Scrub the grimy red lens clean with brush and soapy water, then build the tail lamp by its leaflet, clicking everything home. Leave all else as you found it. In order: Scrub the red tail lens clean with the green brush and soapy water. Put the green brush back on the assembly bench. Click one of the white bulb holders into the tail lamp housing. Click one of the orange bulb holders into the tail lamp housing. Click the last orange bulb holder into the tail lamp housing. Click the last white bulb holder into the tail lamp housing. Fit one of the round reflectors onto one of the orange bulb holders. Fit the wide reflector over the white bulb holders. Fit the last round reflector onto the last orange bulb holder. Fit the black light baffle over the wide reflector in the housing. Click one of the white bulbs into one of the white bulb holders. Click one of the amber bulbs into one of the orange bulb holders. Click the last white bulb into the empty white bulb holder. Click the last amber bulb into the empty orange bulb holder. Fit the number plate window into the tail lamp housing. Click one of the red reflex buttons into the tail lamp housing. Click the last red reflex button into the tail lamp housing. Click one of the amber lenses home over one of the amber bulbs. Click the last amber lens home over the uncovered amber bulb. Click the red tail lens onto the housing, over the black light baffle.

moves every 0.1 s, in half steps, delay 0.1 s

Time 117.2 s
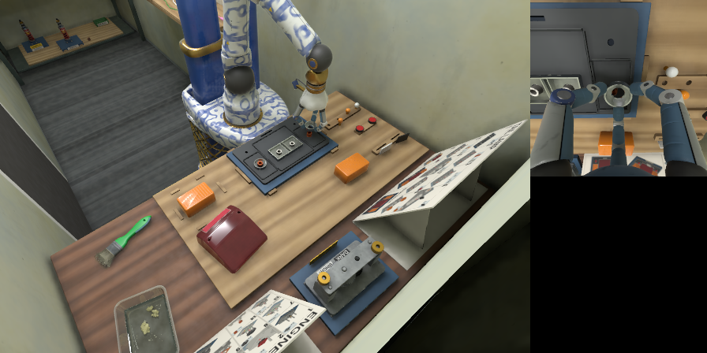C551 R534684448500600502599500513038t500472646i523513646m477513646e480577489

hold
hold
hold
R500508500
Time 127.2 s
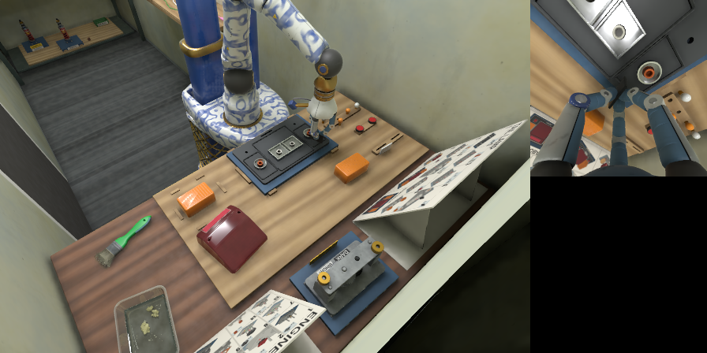C551 R533679435498600497561503579000t500490646i506505645m494504646e480578485

R404500490499534502500
R423502491499528502500t501516491m515487488
R446504493500520503500
R471504496500510503500
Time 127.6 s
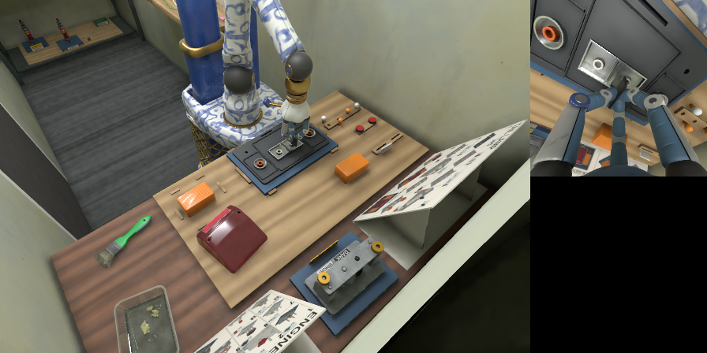C551 R514680432497600498578504562000t500490646i506505645m494504646e481578496

hold
hold
Rt501516491i483487486
R502500501498500499500
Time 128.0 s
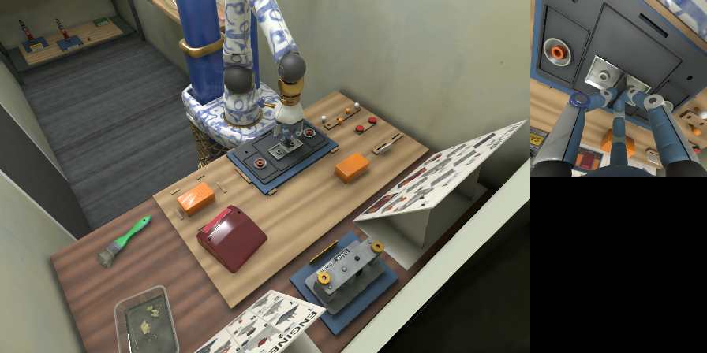C551 R513680432497600498579504561000t500490646i506504645m494504646e481578496

R499506504485498489500
R498510506473496483500
R498510506478498486500
R500510500490500493500e505504524
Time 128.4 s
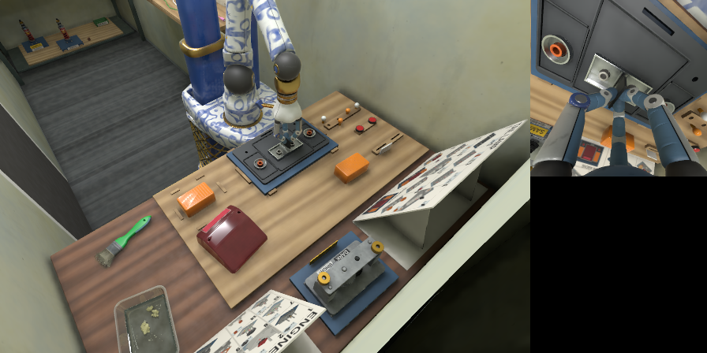C551 R513681433505599485578505562000t500490646i506504645m494504646e481579507

R497508498
R493504500
R493502503502500501500t501516491i483486486m514487488
R496502505505500504500
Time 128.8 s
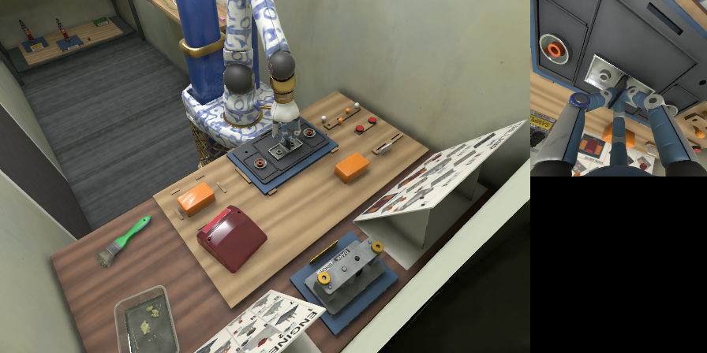C551 R512683433506598484579505562000t500490646i505504645m494504646e482579508

R500504503511500508500
R503506500518500513500
R505510494515500511500
R505512494508500506500
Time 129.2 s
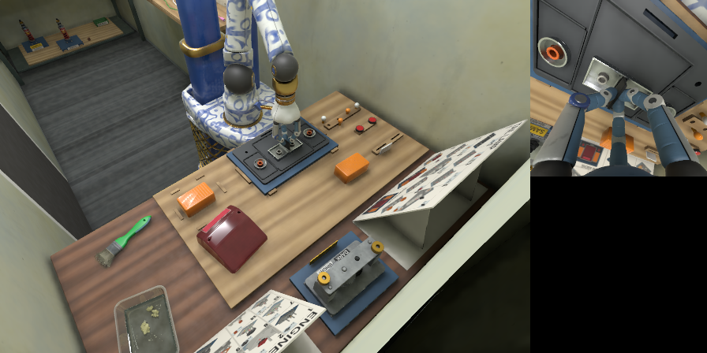C551 R513684433500600492578505562000t500489646i505504645m494503646e482578499

R504510495
hold
Rt501516491m513487489
R500502500
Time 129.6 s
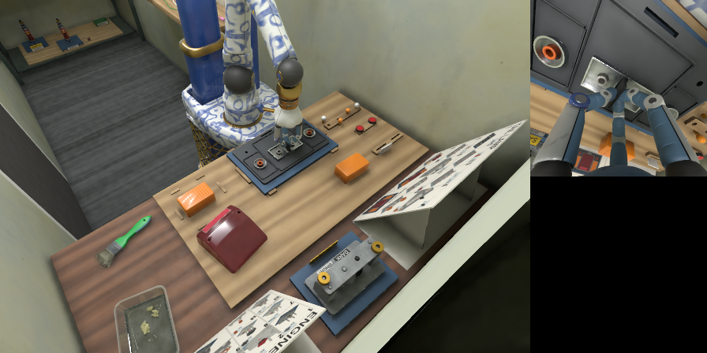C551 R513685432499600494578505562000t500489646i505504645m494503646e481578496

Rt501520488i479483481m518485485
R500508500t501530478i469478466m530479470
R500514500t501534473i465476458m534477463
R501518498t501534473i464478460m534477462
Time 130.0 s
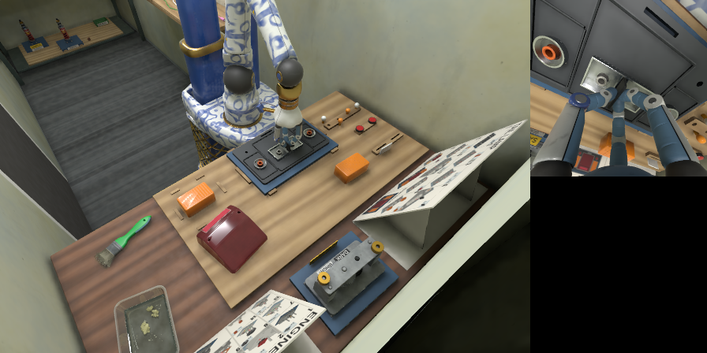C551 R513686433499600494578505562000t500490646i504504644m494503646e481578495

R500520500t501533474i465478461m537478458
R500522500502500501500
hold
R500512500
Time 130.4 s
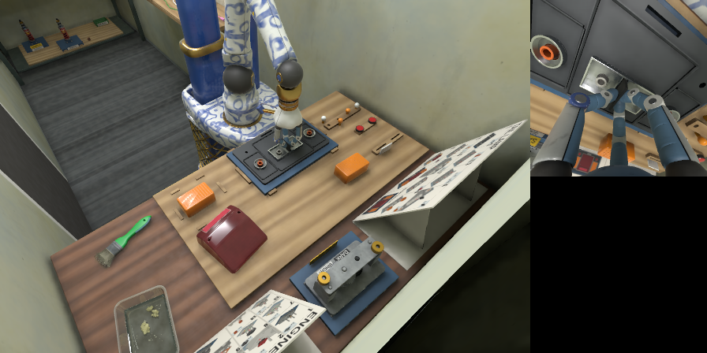C551 R513686432499600494578505562000t500492645i504505644m495504645e481577494

R499504502t500532476
R499502502
hold
R500504500
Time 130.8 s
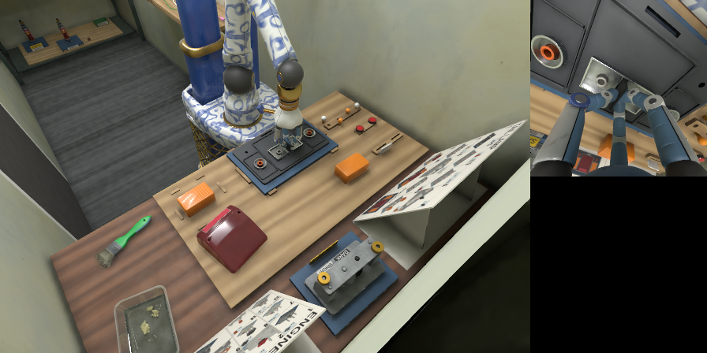C551 R513686432498600494578505562000t500491645i504505644m495504645e481578495

hold
Rt500525483i471481473m530481471
Rt500509495i489493492m512493492
Rt500499500i500500501m500500501
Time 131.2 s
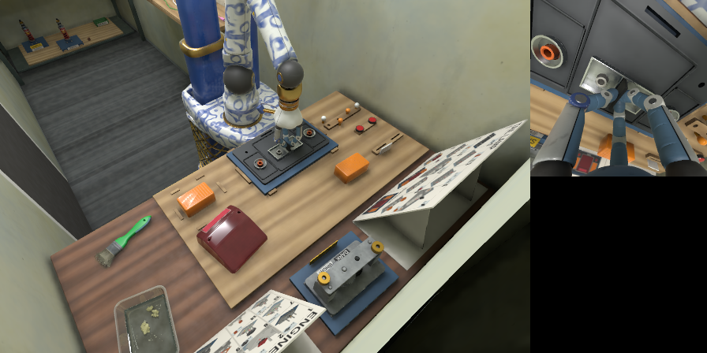C551 R513686432498600494578505562000t500491645i504505644m495504645e481578494

Rt500499500i501501500m499501500
Rt500499500i501501500
Rt500499500i501500499m499500499
Rt500495500i505502500m495503500
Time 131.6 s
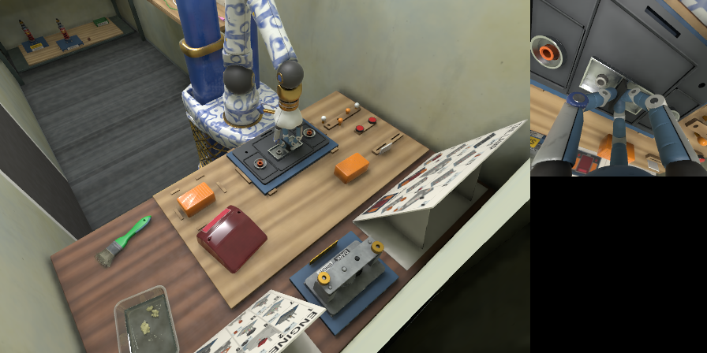C551 R513686432498600494578505562005t500488646i506507645m492506646e481578494

Rt500492500i507502501m493503500
Rt500492500i508502501m493503500
Rt500497501
R500496500i504501501
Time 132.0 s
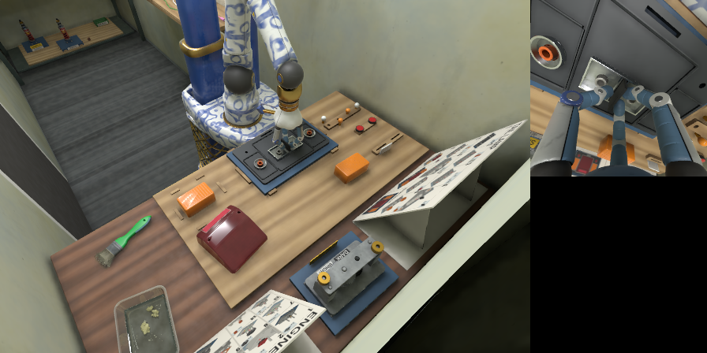C551 R513686432498600494578505562020t500480646i514509646m485509646e481578494

R500484500
R500470500
R500464500
R500466500
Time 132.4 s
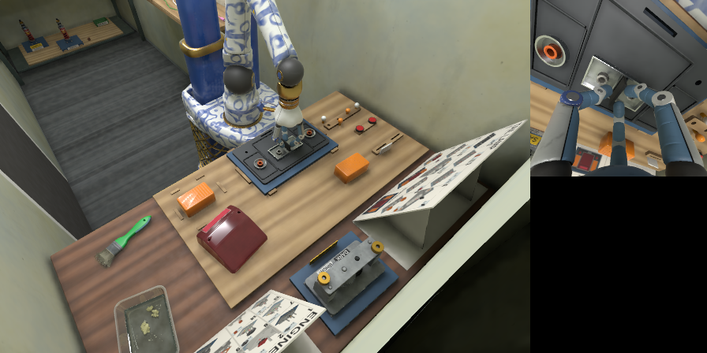C551 R513681432498600494578505562021t500481647i516509647m485510646e481578498

R500480500
hold
hold
hold
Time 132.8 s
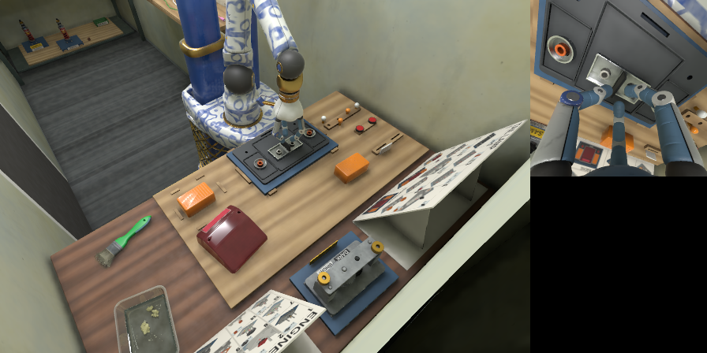C551 R513679432498600494578505562021t500481647i516509647m485510646e482578500

hold
hold
hold
hold
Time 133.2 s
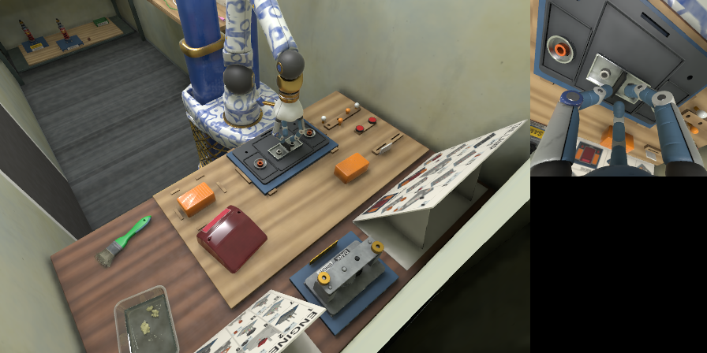C551 R513679432498600494578505562021t500481647i516509647m485510646e482578500

R521498515500502500500t500495500i505503500m495502500
R543494533500504500500e509504519
R565494550502508501500i504502500e510504520
R578496559503510500500t500499500
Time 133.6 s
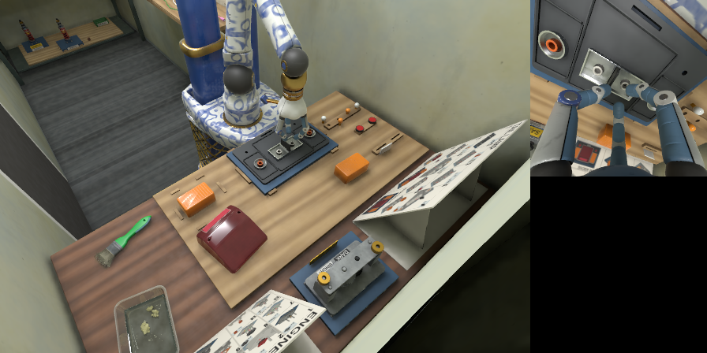C551 R521678439498600494580505560030t500477647i520512647m480511646e483579503

R586500565504510498500
R587500568504510498500
R587500568504510498500e504496471
R588502566504508498500e499494437
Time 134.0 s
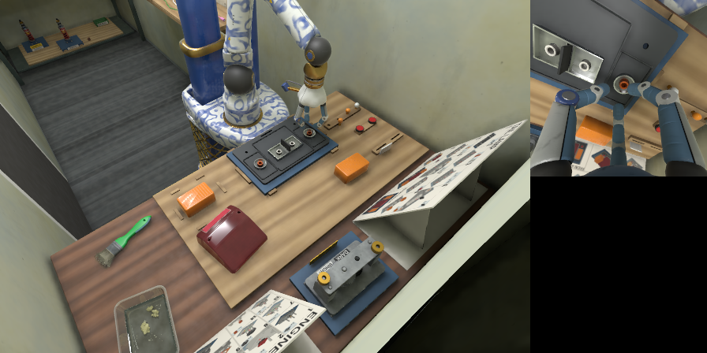C551 R539678453497600496584505554031t500477647i520512647m480512646e484578500

R588500566504508498500e484498362
R589496564502510497500
R589500564502510497500
R590504567502510497500
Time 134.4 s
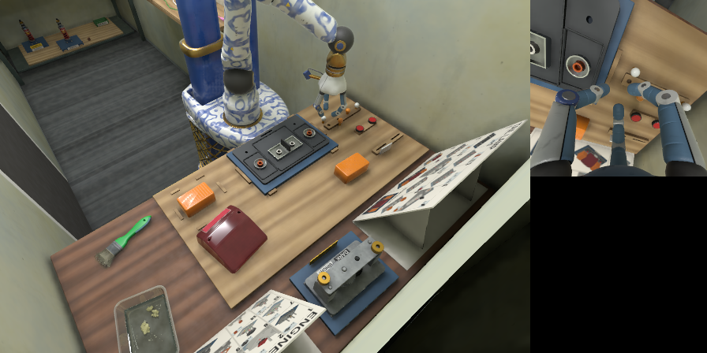C551 R557678466497600497587504548031t500477647i520512647m480512646e485580471

R588506569504510498500
R588508566504510498500
R585516567502510497500
R577522561502510497500
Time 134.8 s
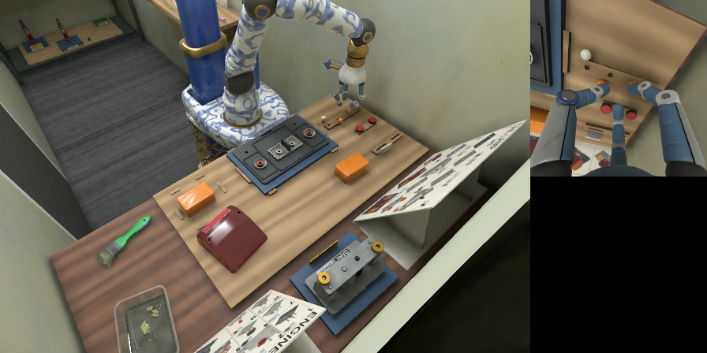C551 R573679479497600499590503543031t500477647i520512647m480512646e503588462

R556528545
R534530527502504497500
R516520512501502496500
hold
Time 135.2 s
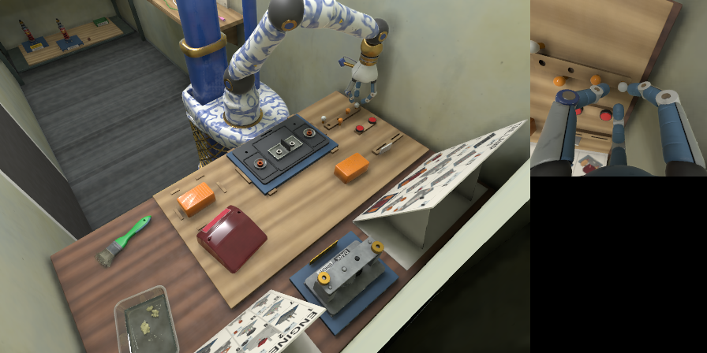C551 R584685487498600500592502539031t500477647i520512647m480512646e514593462

hold
hold
hold
hold
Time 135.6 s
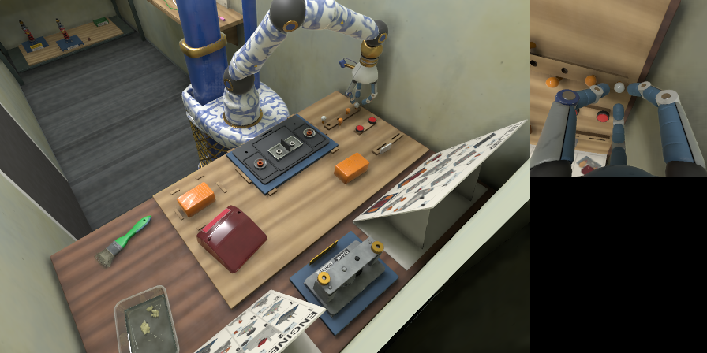C551 R584686487499600500592501539031t500477647i520512647m480512646e513593462

R500514500
R500528500e512512487
R500532500e512512487
R500526500
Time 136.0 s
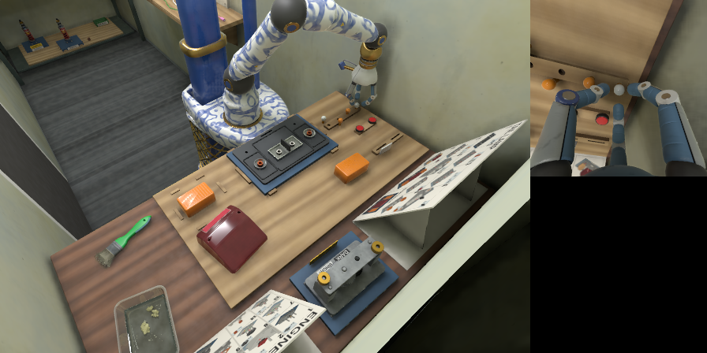C551 R584690487499600500592501539031t500477647i520512647m480512646e515595460

R499514502
hold
hold
hold
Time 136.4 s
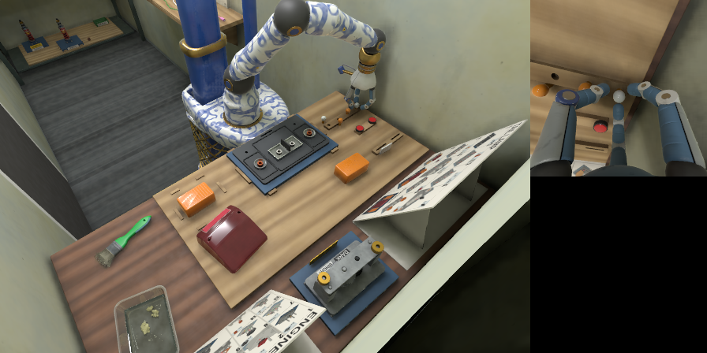C551 R584692487499600500592501539031t500477647i520512647m480512646e516595460

Rt500503500i498499500m502499500
Rt500505500i496498500m503498500
Rt500505500
Rt500505500i496498500m503498500
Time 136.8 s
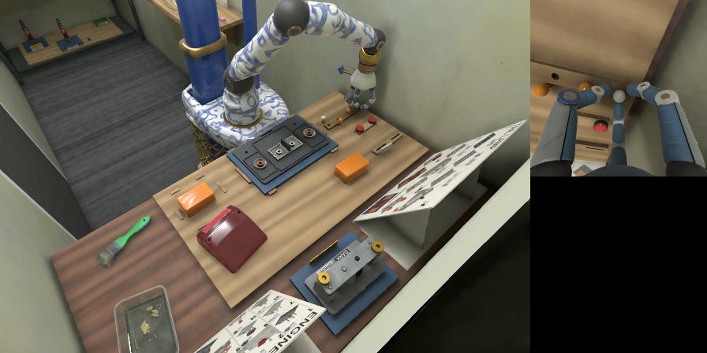C551 R584692487499600500592501539026t500480647i518510647m481510646e516595460

Rt500505500i496497500m504498500
Rt500505500i496497500
Rt500505500i495497500m504498500
R500500500t500505500i495498500m504498500
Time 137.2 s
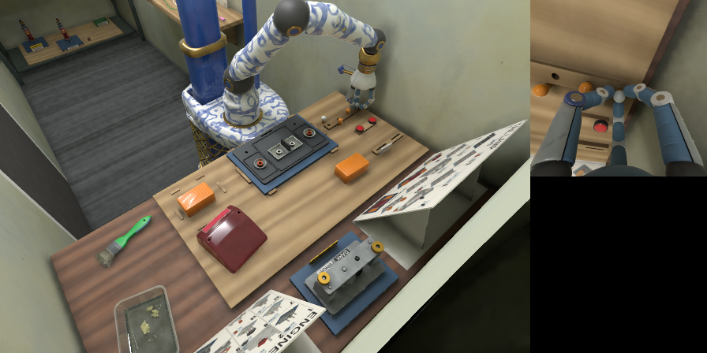C551 R584692487499600500592501539016t500486647i514508647m485509646e516595460

Rt500502499i497499498m502499499
Rt500504497i493496496m506497497
Rt500507495i490493493m510494494
Rt500508496i489493494m511494494
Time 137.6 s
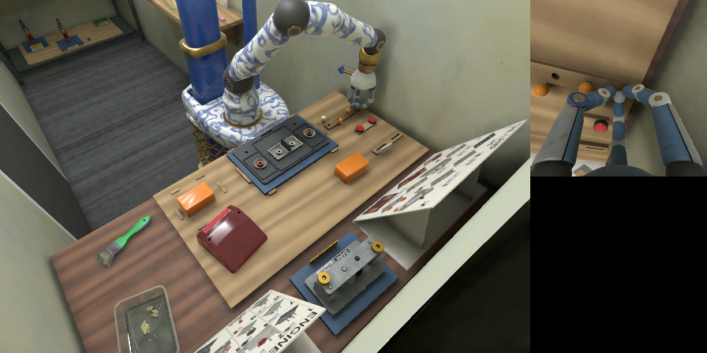C551 R584692487499600500592501539014t500487646i513508647m486508646e516595460

R500496500
R500478500m510495495
R495458496
R477444484500506500500
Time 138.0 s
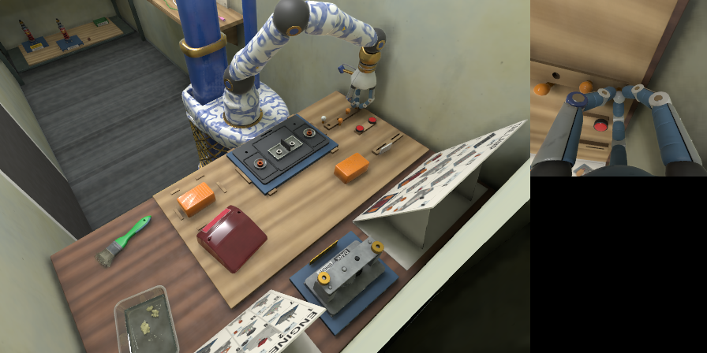C551 R584688487499600500592501539013t500487646i513507646m486508646e514594461

R456440466502514501500
R433458449502522501500
R419482439500528500500
R410494433500530500500
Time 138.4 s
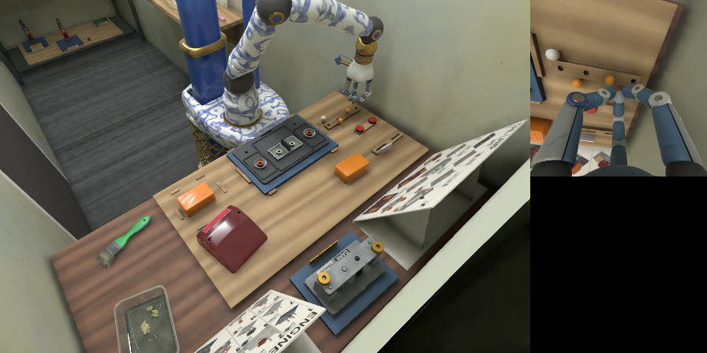C551 R571679477500600500597500525013t500487646i513507646m486508646e497585465

R409498432500532503500
R410500430500532503500
R410500430499530502500
R409500432499530502500
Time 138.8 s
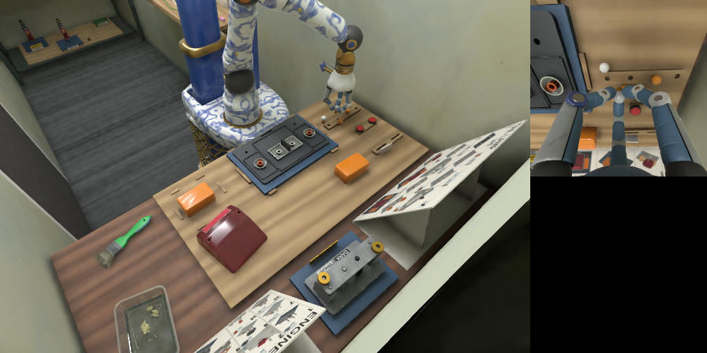C551 R552679463500600501600500502013t500487646i513507646m486508646e483578482

R410498433500530500500
R410498433502530501500
R410500433500530503500
R412502431499530502500
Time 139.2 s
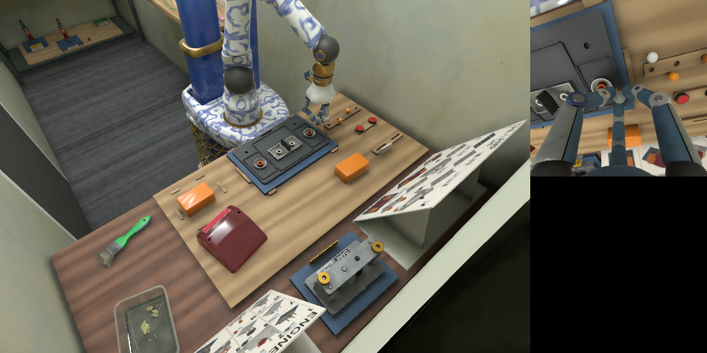C551 R534679449500600502598500480013t500487646i513507646m486508646e481578497

R415502433499528502500e505502511
R431504448499524502500
R451504462499516504500
R472502480499508504500
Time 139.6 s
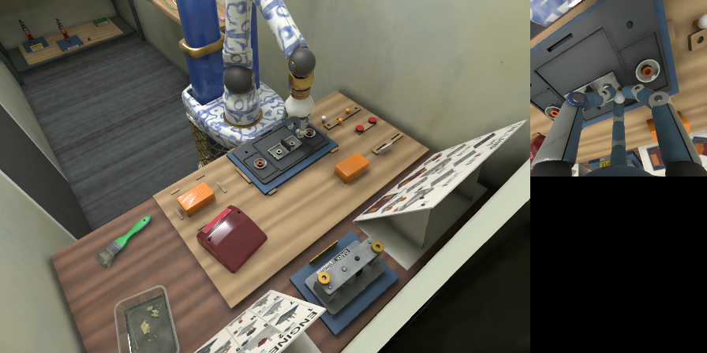C551 R519680437500600501593500464013t500487646i513507646m486508646e481578497

hold
Rm509494495
hold
R500502500498500499500
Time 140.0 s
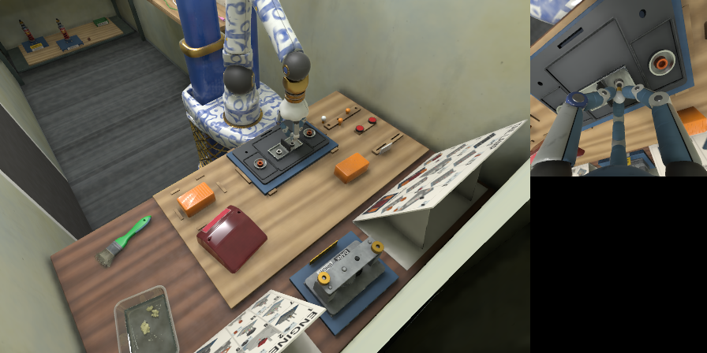C551 R518680436499600501593501462013t500487646i513507646m486508646e481578497

R500510503497500498500
R500518503495500496500
R501518498495500496500
R501516496
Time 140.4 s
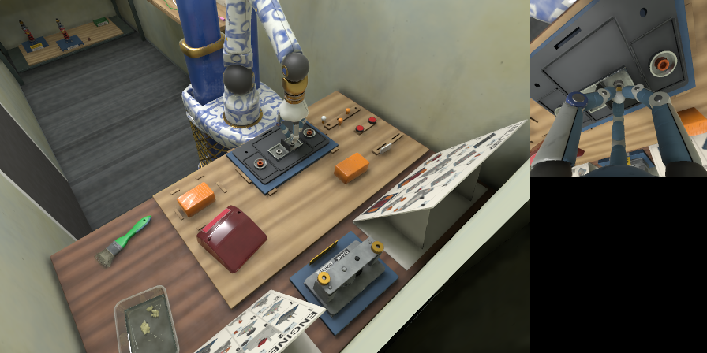C551 R518683437502600498593498462013t500487646i512507646m486508646e481578497

R501516498
R500516500
R499510502
hold
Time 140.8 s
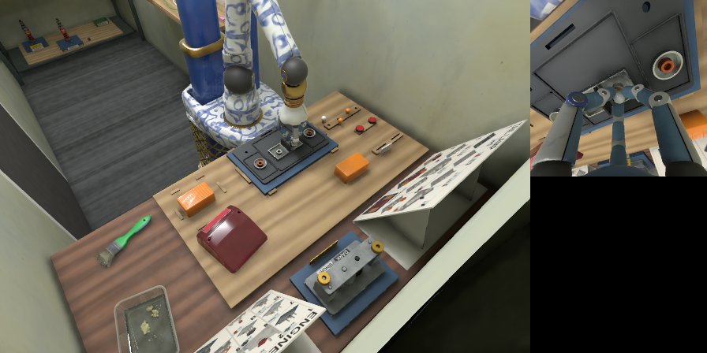C551 R518686436502600498593498462013t500487646i513507646m486507646e481578495

hold
R500500500
Rt500506497i492495496m507496496
Rt500502499i497498499m503499499
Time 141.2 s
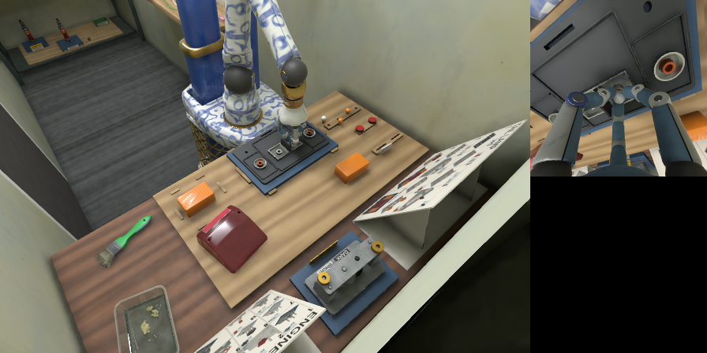C551 R518686436502600498593498462013t500487646i513507646m486508646e481578495

Rt500499500i501500500m499500500
Rt500499500i501501500m499501500
Rt500498500i502501500m498501500
Rt500498500m498501500
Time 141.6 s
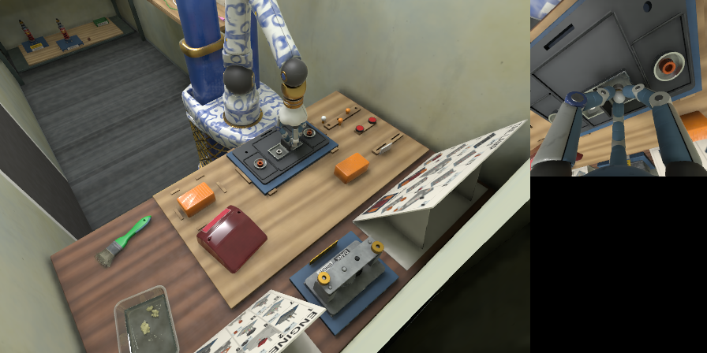C551 R518686436502600498593498462017t500485646i514508647m484509646e481578495

Rt500494500i504502500m496502500
Ri504502500
Ri503502500m499501500
Rt500498500
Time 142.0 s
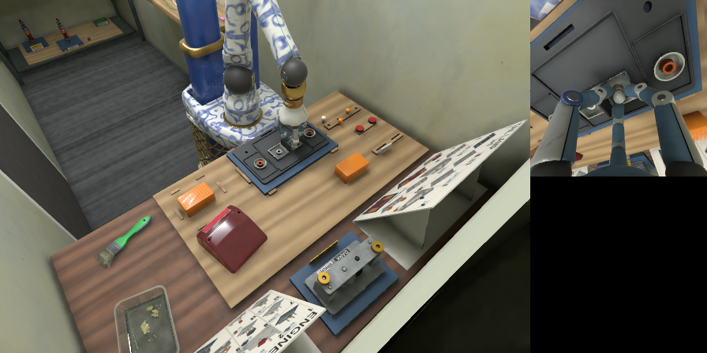C551 R518686436502600498593498462026t500480646i518510647m481510646e481578495

R500496500
R500480500
R500464500
R500472500
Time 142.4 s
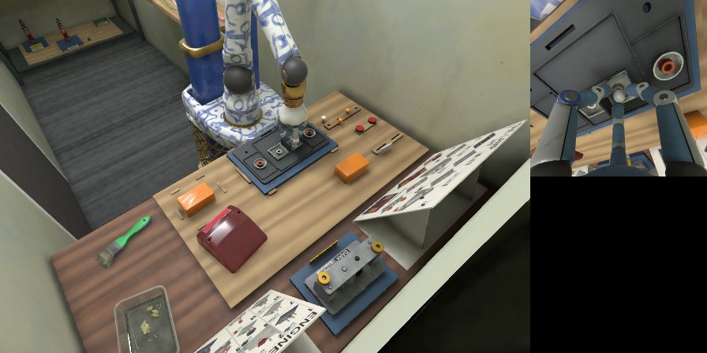C551 R518682437502600498593498462026t500479646i518510647m482510646e481578498

hold
hold
R500500500
Rt500503500i497499500m501499501
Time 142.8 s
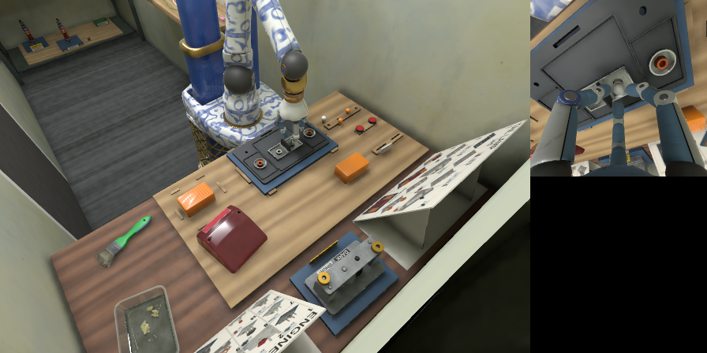C551 R518681437502600498593498462026t500479646i518510647m482510646e481578499

Rt500505500i495497500m503498501
Rm504498500
Rt500505500i495497500m505497500
Rt500505500i495497500m505497500
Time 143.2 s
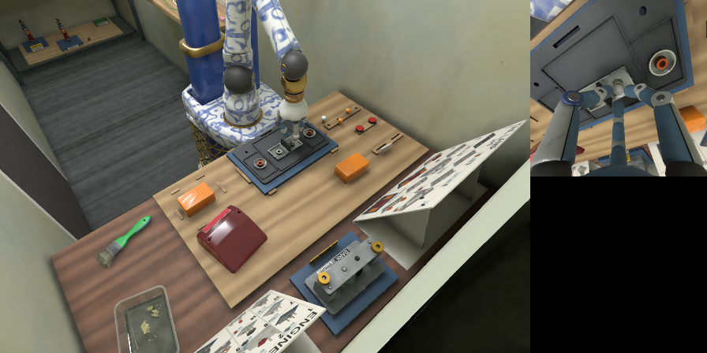C551 R518681437502600498593498462018t500483646i514508647m485509647e481578499

Rt500505500i495497500m505498500
Rt500505500m505497500
Rt500507496i490494494m510494494
Rt500502500i499499500m502499500
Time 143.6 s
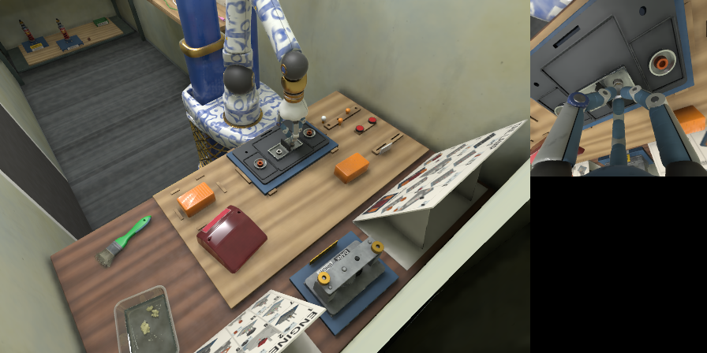C551 R518681437502600498593498462006t500490646i509505647m490506647e481578499

hold
R500502500
R502510497503500502500
R502520494506500505500
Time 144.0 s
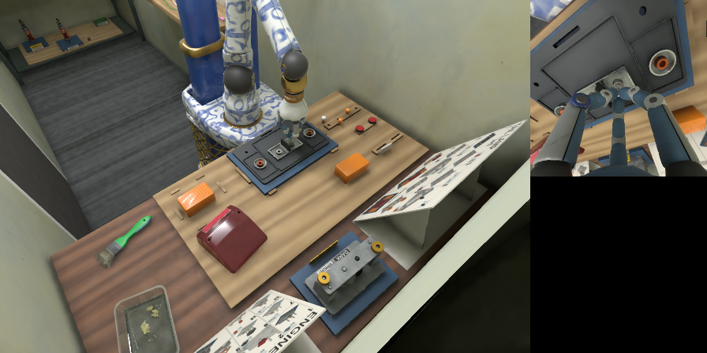C551 R518681437502600498593498462004t500491646i508504647m491505647e481578497

R501524496
R500524500
R499532502m501500500
R499538502
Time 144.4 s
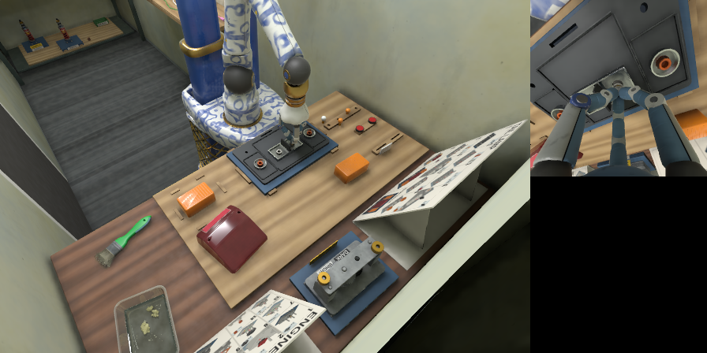C551 R519684436500600500593500462004t500491646i509504646m491505646e481577492

R499536502i499501501
Rt500501500i496498498m504497498
R502502497t500503499i493496497m507496497
hold
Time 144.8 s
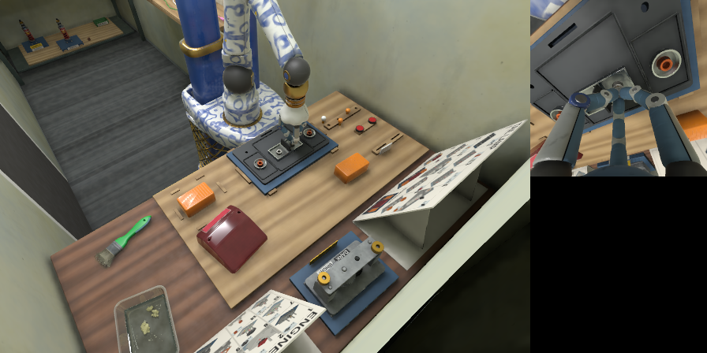C551 R518684436500600500593500462004t500492645i509505646m491506646e481578493

hold
Ri494497497
hold
R500506500
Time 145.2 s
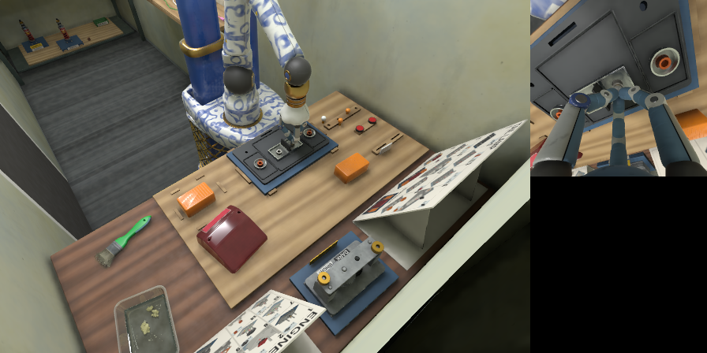C551 R519683435500600501593501462002t500491645i508504646m493504646e481578492

R499502502
hold
R500500500m505497497
R502488501t500501499i497499498m502499498
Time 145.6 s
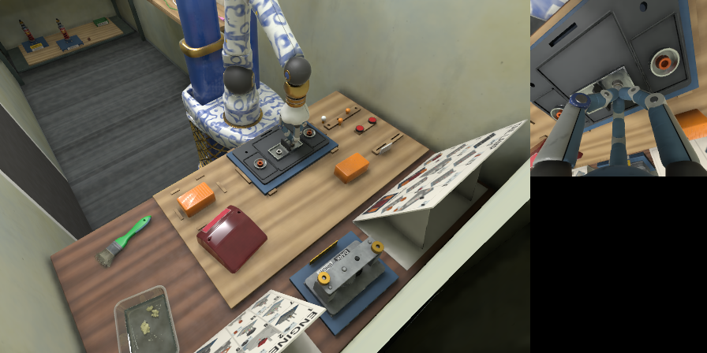C551 R519683436500600501593501462001t500492645i508504646m493504646e481578493

R503472502t500493501i504503500m495503500
R522470518t500486501i511507501m488507501
R550482541t500486502i512508502m487507502
R572492557
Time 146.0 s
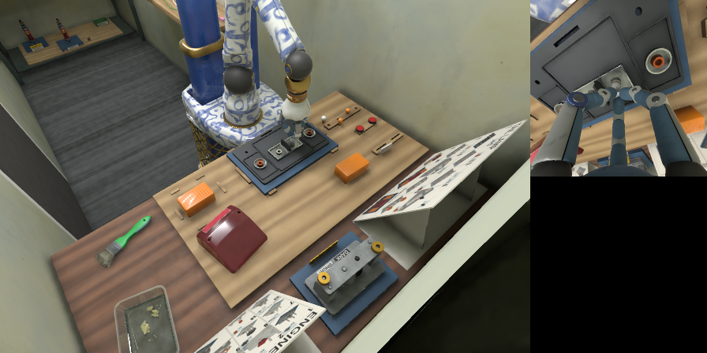C551 R524678440500600501593501462021t500480646i515509646m485509646e481578497

R581498566t500496500
R586500569i502501500
R587500571m499501500
R588500569
